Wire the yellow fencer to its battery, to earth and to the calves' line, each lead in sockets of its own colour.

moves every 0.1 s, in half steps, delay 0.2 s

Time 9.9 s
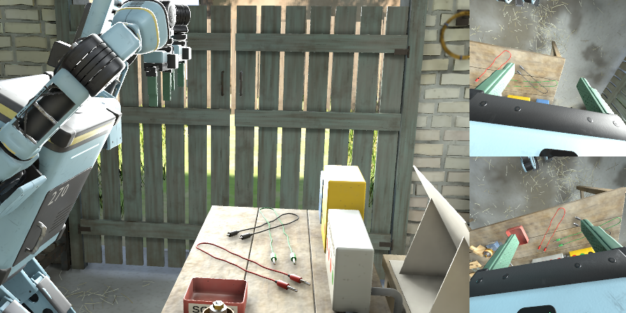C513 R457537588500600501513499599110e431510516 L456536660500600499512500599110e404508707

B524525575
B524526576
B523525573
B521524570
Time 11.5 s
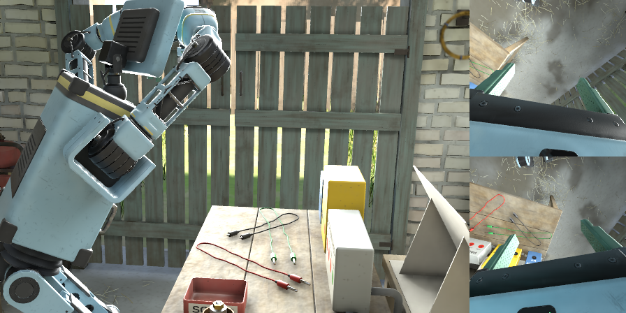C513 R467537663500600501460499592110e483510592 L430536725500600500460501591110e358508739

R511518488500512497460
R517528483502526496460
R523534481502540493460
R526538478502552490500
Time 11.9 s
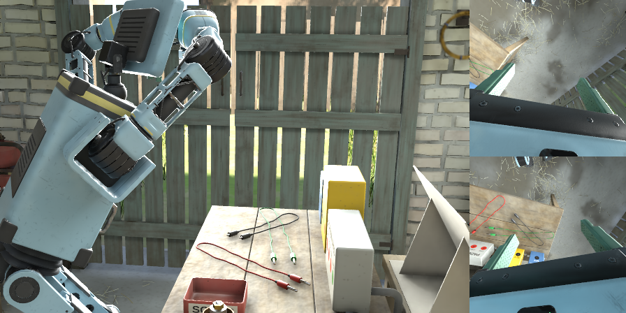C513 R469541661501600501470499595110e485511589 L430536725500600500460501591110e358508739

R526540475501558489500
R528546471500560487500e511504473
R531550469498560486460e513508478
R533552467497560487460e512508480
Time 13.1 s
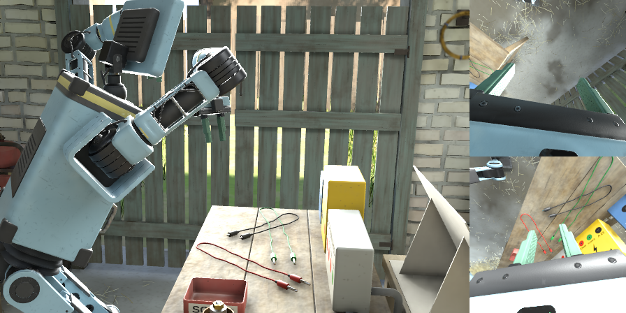C513 R490576640515596477584500554040e494517576 L430536725500600500460501591110e358508739

R532568460489558496500e516524494
R530570461487560498500e520530496
R529568463489560499500e520532496
R527568464490560501500e520534493
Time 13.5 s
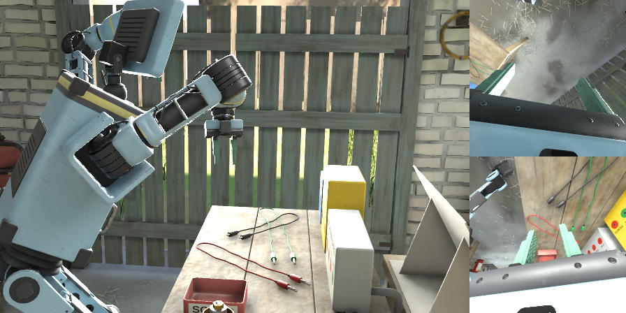C513 R497591631504593464599500512040e497521575 L430536725500600499460501591110e358508739

R526566465488560502500
R524564469488560505500
R521564472488560505500
R522566474491558505500e524556479
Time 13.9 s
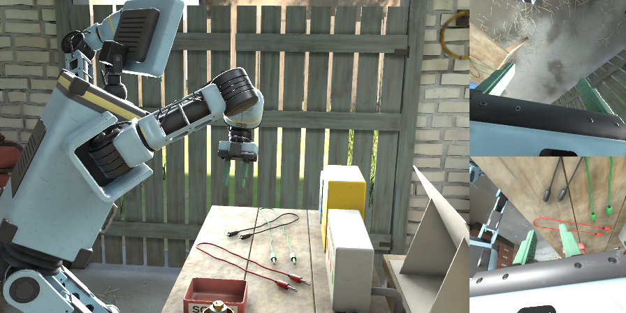C513 R504608622481589459592500460040e503532573 L430536725500600500460501591110e358508739

R522570474492556506500e525566471
R522576474494544505500e520562478
R520578478495528504500e518566485
R514560486498514501500e514558486
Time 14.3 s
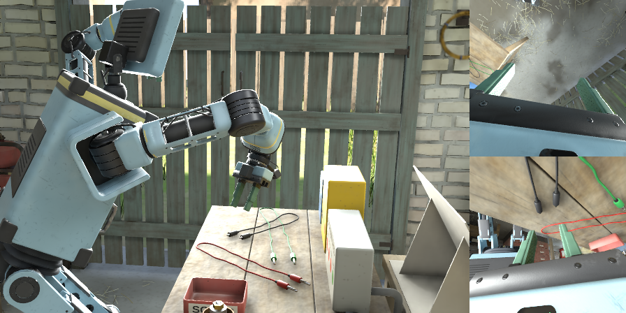C513 R508622617463586464570500429040e507542570 L430536725500600500460501591110e358508739

R508540494
R502518499
R500502500
R500500500
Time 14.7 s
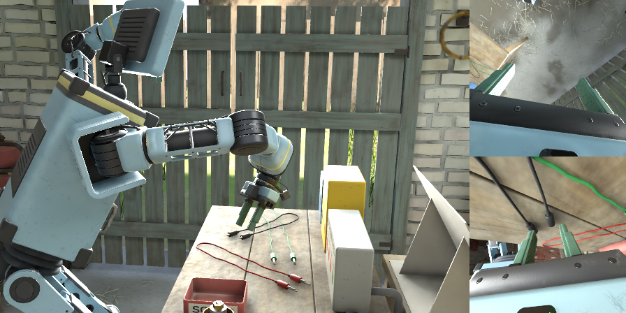C513 R511633614458585466563500422040e510553567 L430536725500600499460501591110e358508739

hold
R502502499
R506508495
R509514492
R508520494
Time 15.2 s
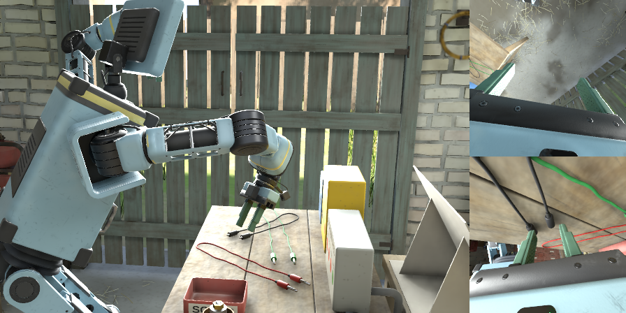C513 R511634614459585466563500423040e510553567 L430536725500600500460501591110e358508739

R503524497
R500520500
R498514501500500500460
hold
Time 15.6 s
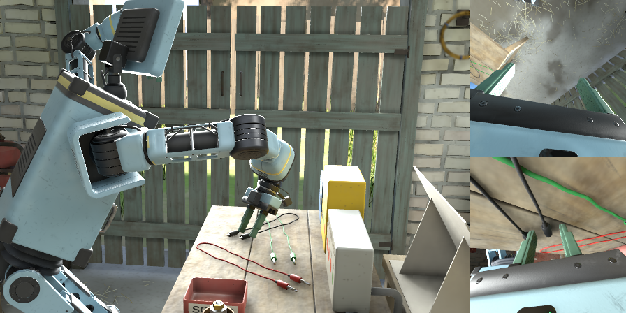C513 R512638613459585466563500423040e510556567 L430536725500600500460501591110e358508739

R500502500
hold
hold
hold
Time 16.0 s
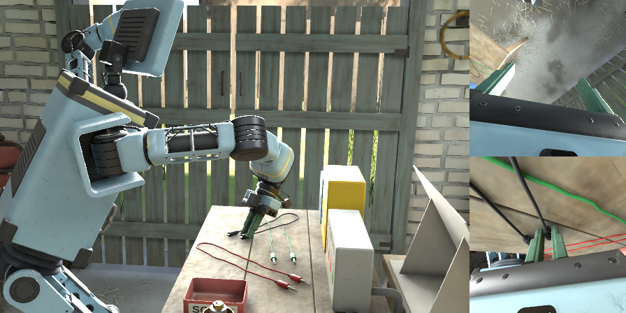C513 R512640613459585466563500423014e510557567 L430536725500600500460501591110e358508739

R500500500
R500488500
R503474503500498500500
R509456511500484500500
R517446517500470500500
R522450523500456500500
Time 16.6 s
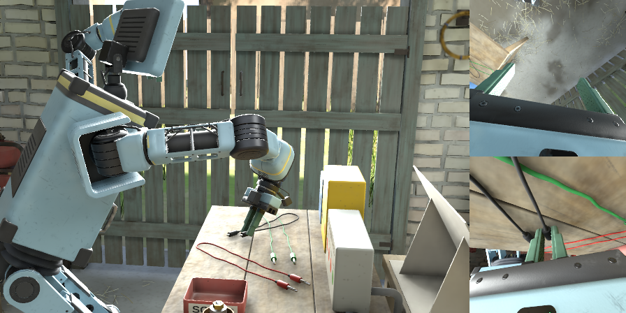C513 R512637613459585466564500423014e510556567 L430536725500600500460501591110e358508739

R525464526500444500500
R529472528500440500500
R531476531500442500500e490482547
R534480534500440500500e489482549
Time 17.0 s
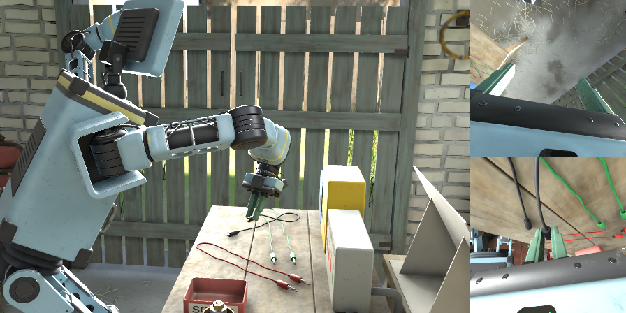C513 R517627618472585455585500447014e509551575 L430536725500600500460501591110e358508739

R535484538500440500500
R536490540500440500500
R539490543502440499500
R540494545502440499500
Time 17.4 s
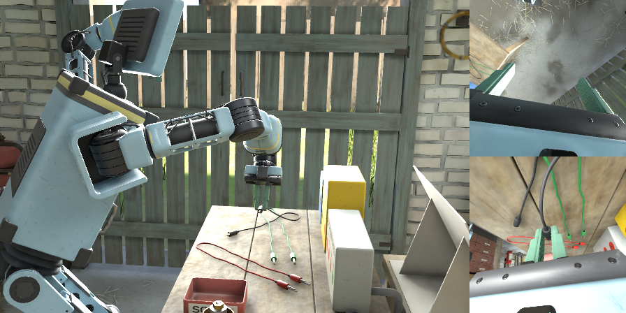C513 R524622625494585447599500490014e507548585 L430536725500600500460501591110e358508739

R540496547500440500500
R541500549500440500500
R541502549500440500500
R540504547500442500500
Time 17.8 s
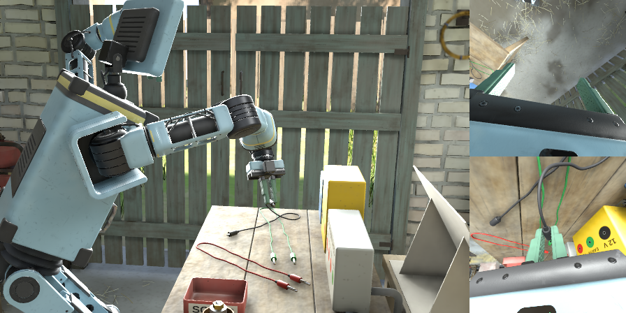C513 R533620635519585450593500536014e505547592 L430536725500600500460501591110e358508739

R540504547501442502500e496498508
R539506546503440500500e500498500
R537508544502440499500e500498494
R538510542500440500500
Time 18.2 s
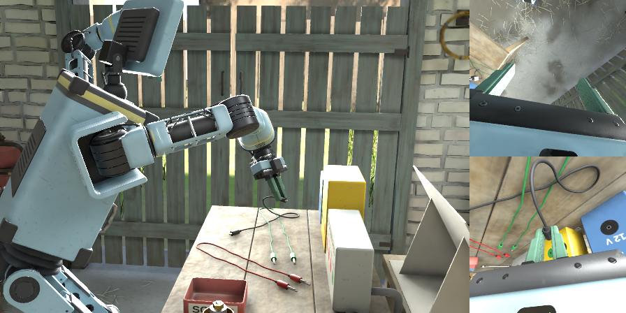C513 R542621646538585463568501573014e504548596 L430536725500600500460501591110e358508739

R538510542500442500500
R542516541503448500500
R542520538503460500500
R536518524500478500500
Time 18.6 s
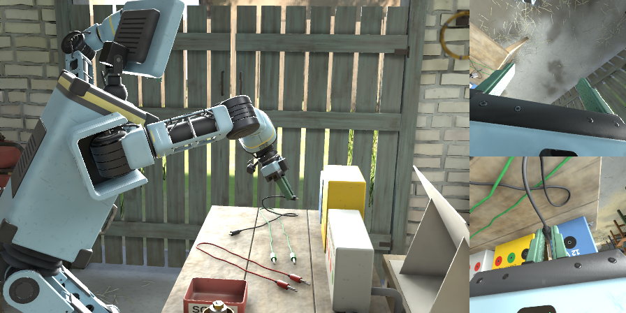C513 R551623657552585487524501597014e505550594 L430536725500600500460501591110e358508739

R526516512
R514510504
hold
hold
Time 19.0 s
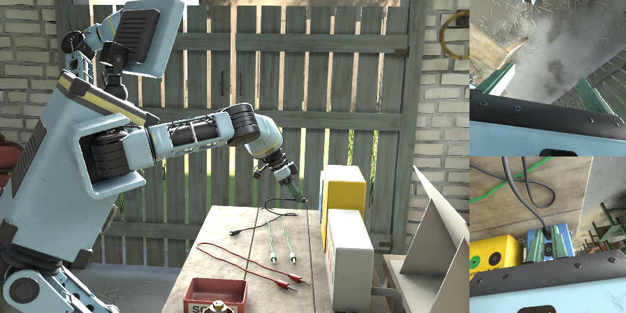C513 R558627661553585494510500599014e505554596 L430536725500600500460501591110e358508739

hold
hold
R503496497
R506492492502500499500
R512488487500500497500
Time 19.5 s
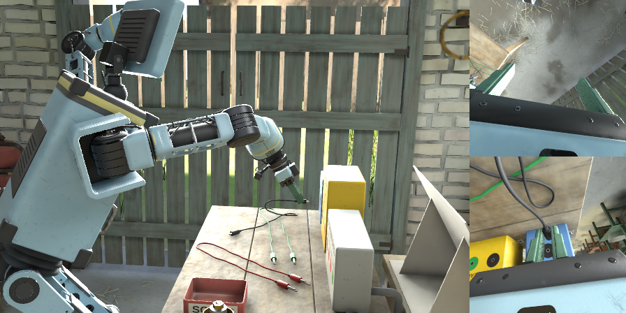C513 R559627661553585494510500599014e505554596 L430536725500600500460501591110e358508739

R517488483
R522492486
R525496492
R525500495
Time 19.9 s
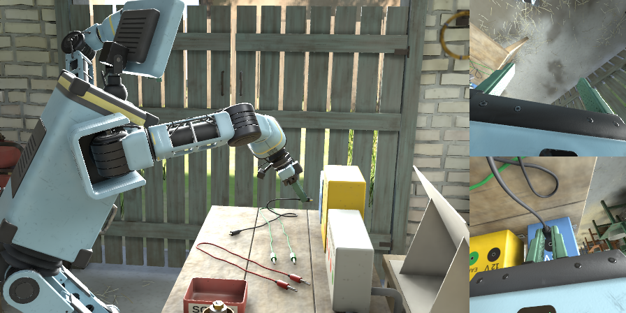C513 R562625658554584494510500599014e506553593 L430536725500600500460501591110e358508739

R523500496
R523500499
R523500499500500497500
R524500498
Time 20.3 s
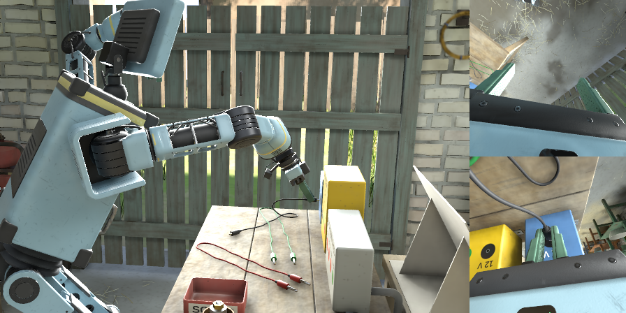C513 R567625657554584494510500599014e506555593 L430536725500600500460501591110e358508739

R529500497
R531500497
R526500499
hold
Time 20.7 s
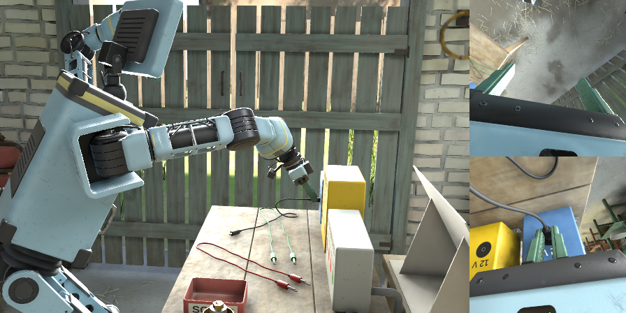C513 R569625657553584494511501599014e506556595 L429536725501600500460501591110e358508739

hold
hold
R520500499
R510500499
R503500500
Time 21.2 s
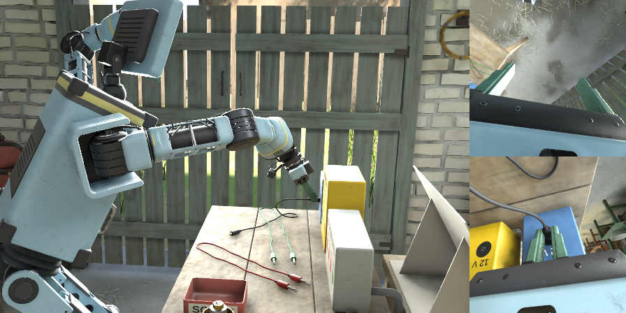C513 R569625657553585494511501599014e506557595 L429536725501600500460501591110e358508739

R498500501
R496500501
hold
hold
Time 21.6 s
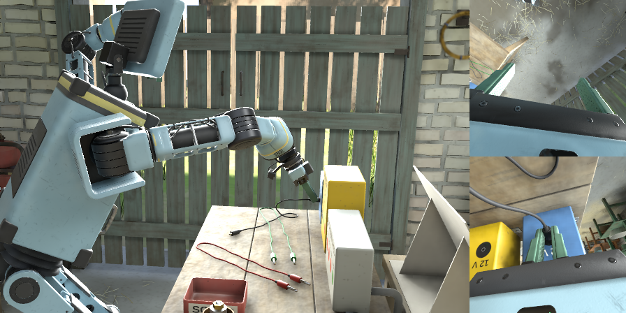C513 R569625657554584494511500599014e506556594 L430536725500600500460501591110e359508739

R496500501501500502513
hold
hold
hold
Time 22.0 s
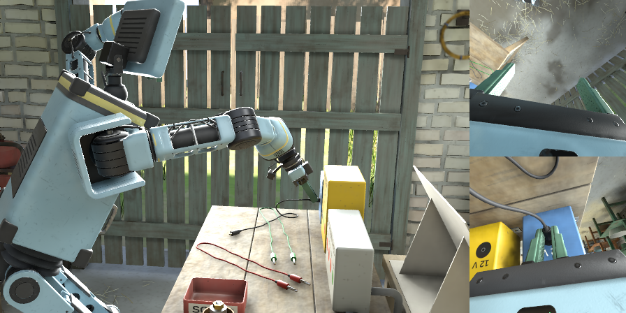C513 R569625657555584495510499599023e506555594 L430536725500600500460501591110e358508739

R500498500498500501514
R494488500
R486476499500502500500
R471460490499512498500
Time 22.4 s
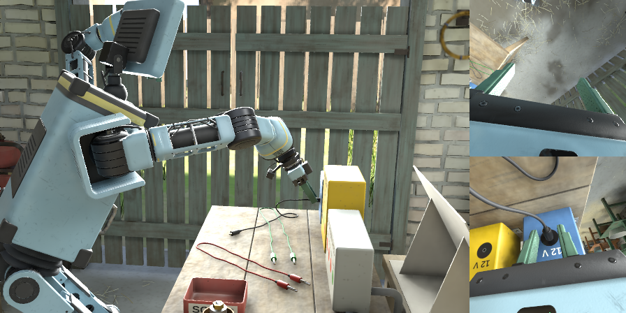C513 R569624657554584494510500599040e506555594 L430536725500600500460501591110e358508739

R459452482499526498500
R452458477500542500500e488460510
R451470473500554500500
R450478469498560501500
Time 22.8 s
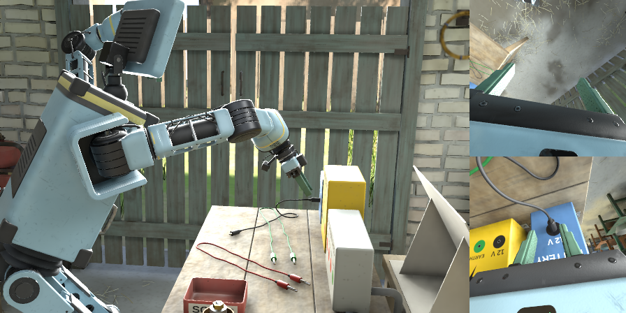C513 R563617655554584489520500598041e505549592 L430536725500600500460501591110e358508739

R448486466498560501500
R446490464500560500500
R445494463500560500500
R442498462498560501500
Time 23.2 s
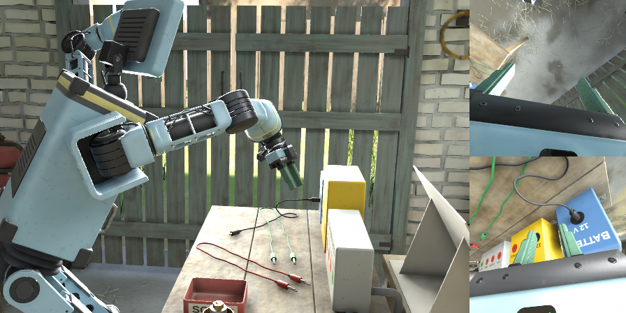C513 R551611648544584468559500580041e503544596 L430536725500600499460501591110e358508739

R441502464500558503500
R439506462500560500500
R441508461500560500500
R442512462500560500500e506498479
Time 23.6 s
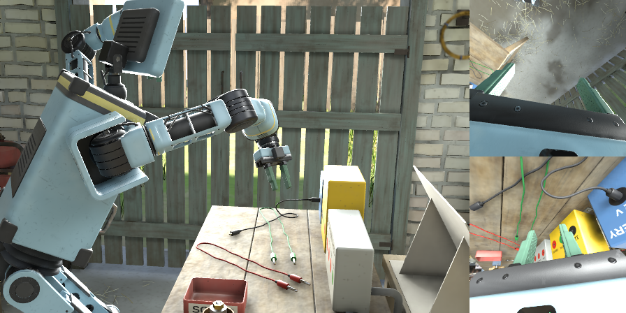C513 R537611639522584451591500541041e503544594 L430536725500600499460501591110e358508739

R442516465500560500500
R442518465500560500500
R445520465500558500500
R449522470500558500500
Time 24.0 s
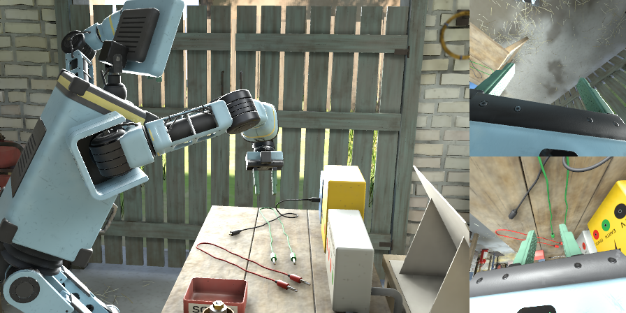C513 R524614631498584446600500496041e505545588 L430536725500600499460501591110e358508739

R451526473501560502500
R454528476500560500500
R457532476500558500500
R458542478500546500500e507512455
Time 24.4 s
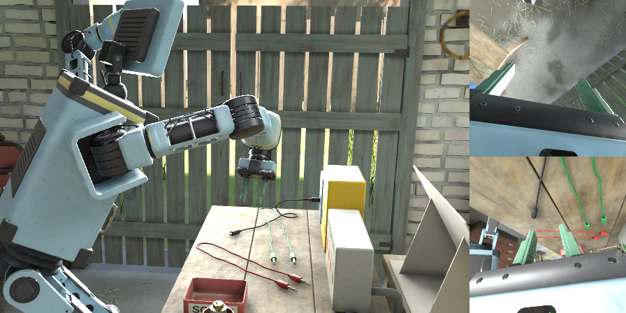C513 R514619625477585452591500458041e507547581 L430536725500600499460501591110e358508739

R464550478500534500500e506516466
R476544487500518500500e504516483
R489532493
R499514498
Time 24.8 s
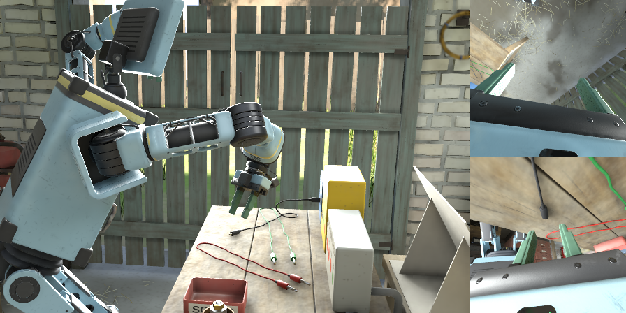C513 R505628620462585463570500429041e509550572 L430536725500600500460501591110e358508739

R500504500500500500500
R500500500
hold
hold
R501504502
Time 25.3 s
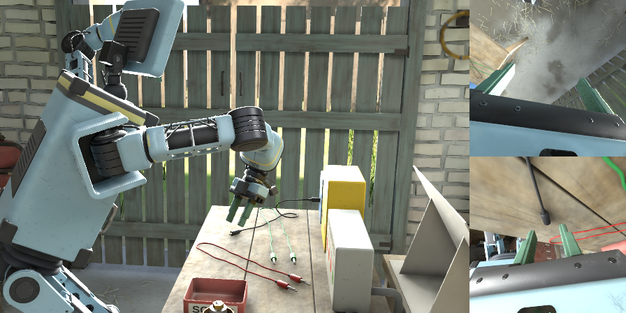C513 R503632619461585464568500427041e510552571 L430536725500600500460501591110e358508739

R503508503
R504516502500502500500
R504522502
R501526502
R501524502500502500500
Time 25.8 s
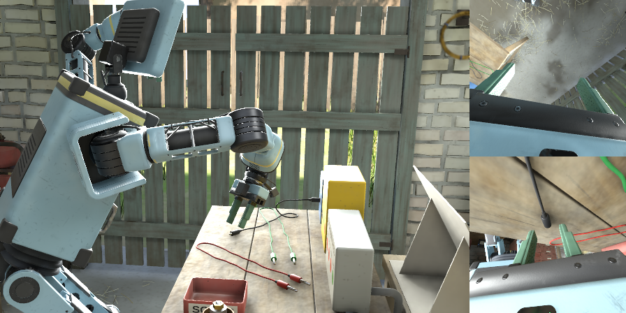C513 R504635619461585464568500426041e510554572 L430536725500600500460501591110e358508739

R501518502
R500512500502500499460
hold
hold
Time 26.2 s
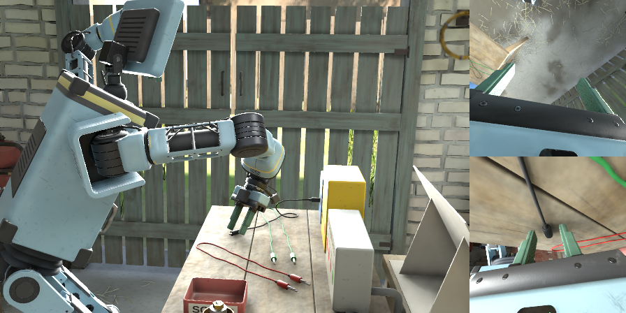C513 R504639620460585464567500426041e510556573 L430536725500600500460501591110e358508739

hold
hold
hold
R500498500
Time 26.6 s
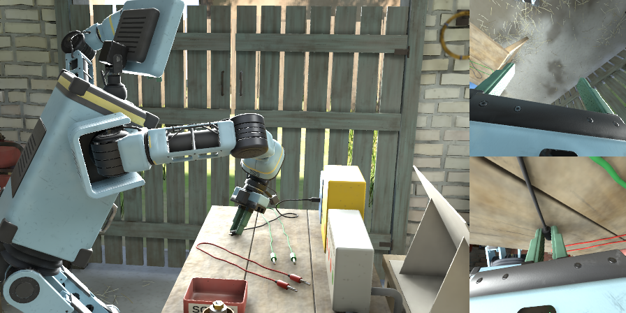C513 R504640620461585465567500426013e510556573 L430536725500600500460501591110e358508739

R502488499
R504476499500498500500
R511462501500484500500
R520454502500470500500
R527458501500456500500
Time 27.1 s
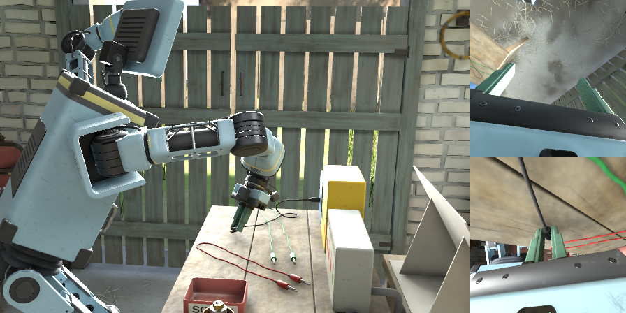C513 R505636619461585464569500427013e510555572 L430536725500600500460501591110e358508739

R530468498498446501500
R531474500498442501500e492476528
R535478502500440500500
R538482502502442499500
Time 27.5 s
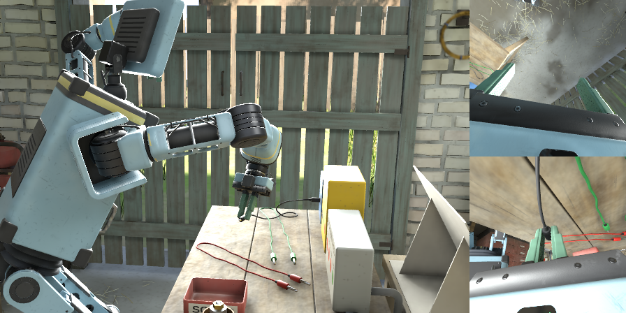C513 R511627620476585452590501456013e509550576 L430536725500600500460501591110e358508739

R539486503502442499500
R542486504500442500500
R544488505500442500500
R545492507500442500500
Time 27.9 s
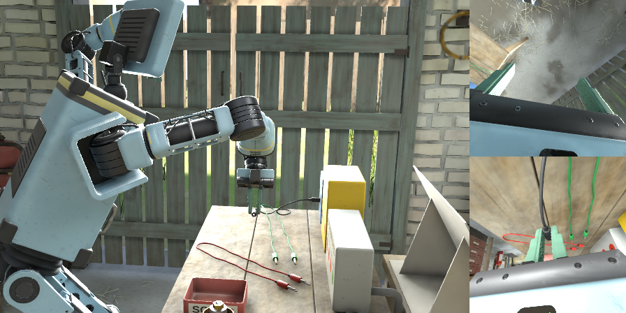C513 R519624620500585447600500500013e508546579 L430536725500600500460501591110e358508739

R545494507500442500500e496484493
R546494508500442500500e497484487
R546496508502442499500e499488480
R546500508502442499500e499490474
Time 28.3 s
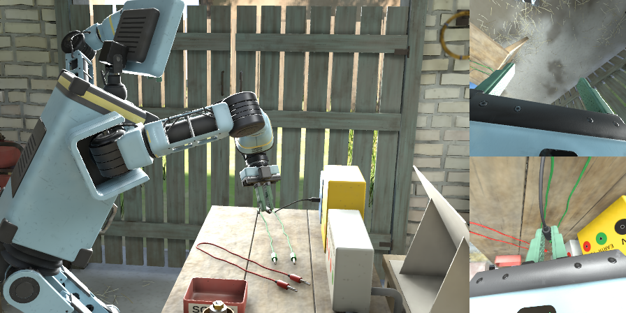C513 R529622621523585452590500543013e507544578 L430536725500600500460501591110e358508739

R545502510500442500500
R543502511500442500500
R542504509500442500500
R540506511501442502500
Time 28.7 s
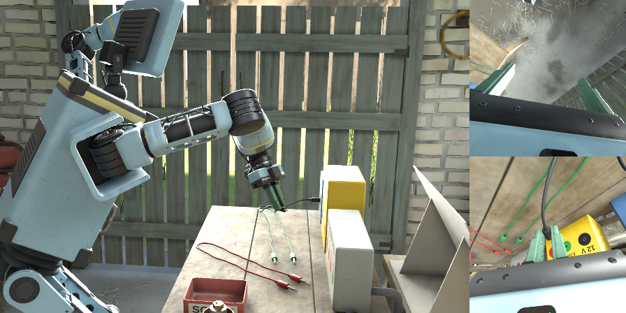C513 R539622624541585466563500578013e507542574 L430536725500600499460501591110e358508739

R540508511501444502500
R545512510500450500500
R546516505502462499500e507532468
R539516503502480499500e508534478
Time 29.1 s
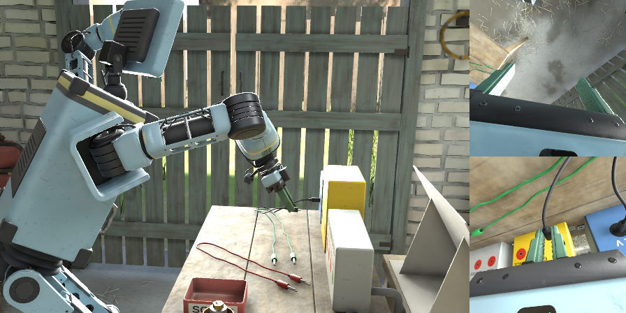C513 R549623626551585487524500597013e507543565 L430536725500600500460501591110e358508739

R528514500e505520496
R516508500500498500500
hold
hold
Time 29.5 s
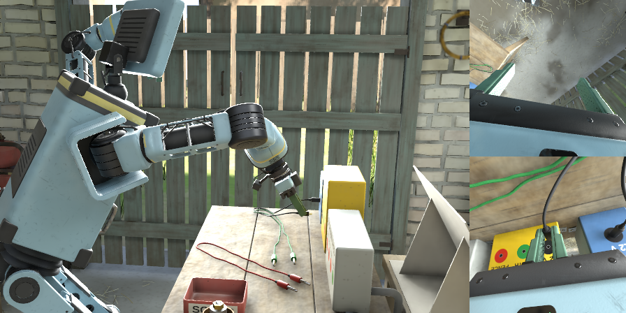C513 R557626626553585494511500599013e509548561 L430536725500600500460501591110e358508739

hold
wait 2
R502496496
R505494490
R512494487500500497500
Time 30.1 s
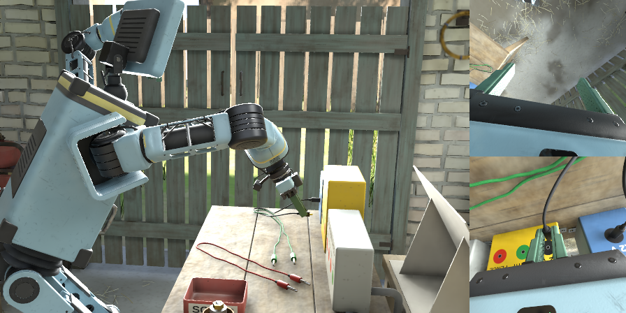C513 R557626626553585495510500599013e509548561 L430536725500600500460501591110e358508739

R520494486
R524494491
R526498494
R526500497
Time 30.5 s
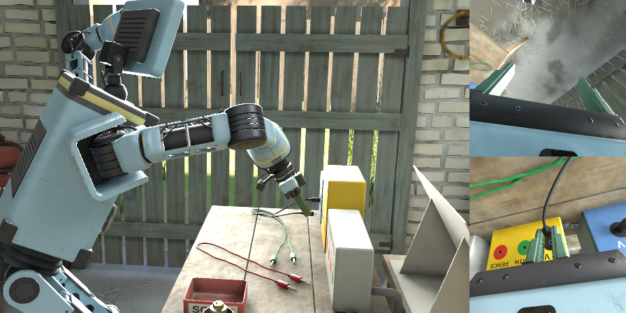C513 R561625623554584495510500599013e508548559 L430536725500600500460501591110e358508739

R524500498
R524500498
R527500498
R529500497
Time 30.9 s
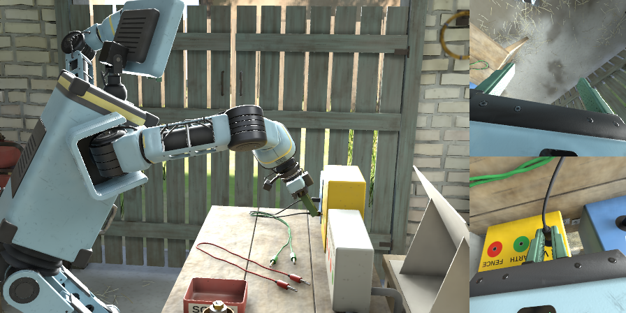C513 R564625623553585495510500599013e509549559 L429536725500600500460501591110e358508739

R529500497
hold
hold
R517500499
R510500499
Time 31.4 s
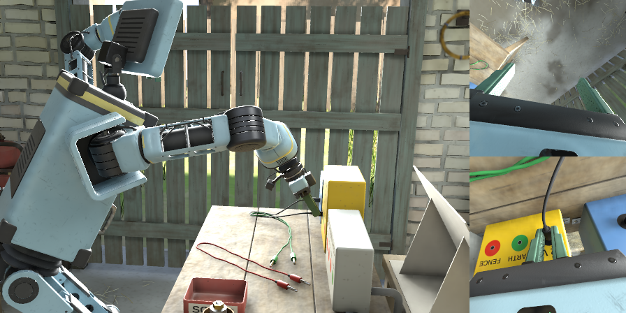C513 R566625623552585495510500599013e509550560 L429536725501600500460501591110e358508739

R502500499
R496500501
hold
R496500501
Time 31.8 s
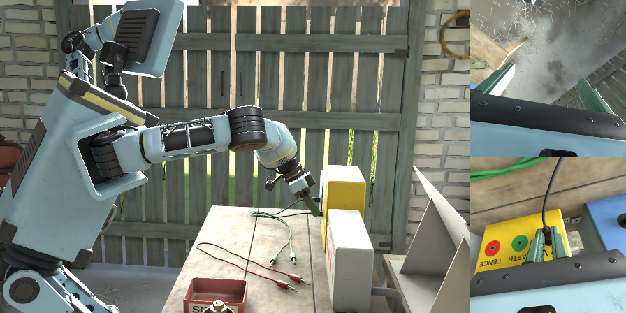C513 R566625623554584495510500599013e509550559 L430536725500600500460501591110e358508739

hold
hold
R500500500500500500500
hold
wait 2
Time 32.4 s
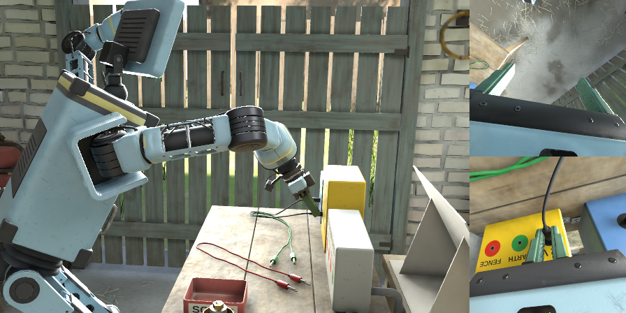C513 R566625623554584495510500599013e509550559 L430536725500600500460501591110e358508739

R498500501500500500513
hold
hold
hold
R500498500500500500514
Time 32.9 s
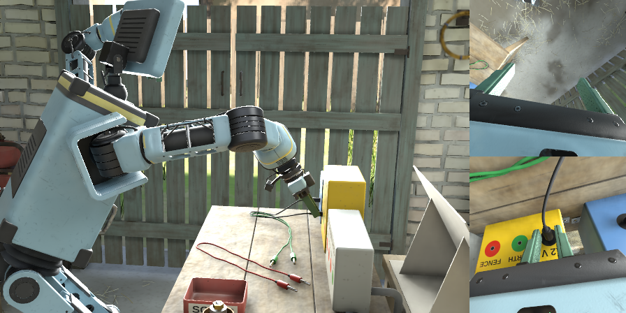C513 R566625623554584495510500599026e509550559 L430536725500600500460501591110e358508739

R494490500
R487480498500500500491
R478462490500508500500
R470448480498518501500
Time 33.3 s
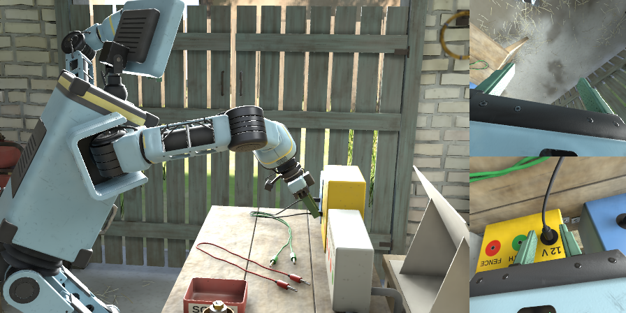C513 R565624623554584495510500599040e509549559 L430536725500600500460501591110e358508739

R467450470498534501500
R468462456500548500500
R472476448500556500500
R472484442498558501500e494484500
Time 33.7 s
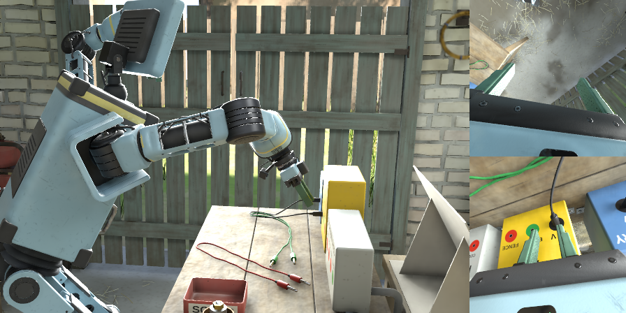C513 R559614619553584487525500597031e507544556 L430536725500600500460501591110e358508739

R473494439498556501500
R473502437500558500500
R472510435500558500500
R474518435500556503500
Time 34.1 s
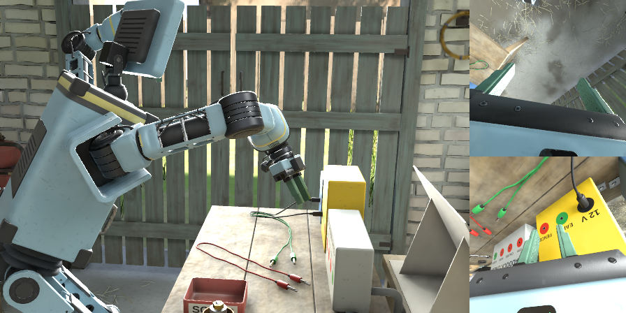C513 R553610606542584466563500578031e506541555 L430536725500600499460501591110e358508739

R477524438500556503500
R478528440500558500500
R479534444500556500500e501518483
R480540449500554500500e502518487
